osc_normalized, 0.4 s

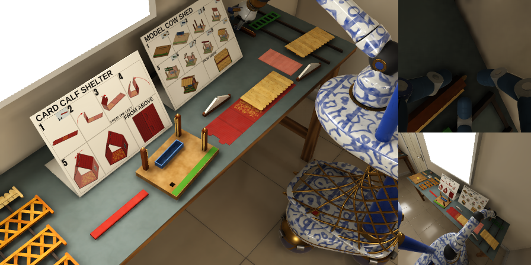R 761 -107 29, 55 -5 -83, 43 -84 34, 34, tips 0 -25 147, 21 13 146, -21 12 146. Base. Camera -267 1266 1207, 45 -49 -75, -74 -68 0

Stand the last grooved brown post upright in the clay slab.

[0.001, 0.000, -0.045, 0.000, 0.000, 0.000, 0.52, 0.000, 0.000, 0.000, 0.000, 0.000, 0.000, 0.000, 0.000, 0.000, 0.000, 0.000, 0.000]
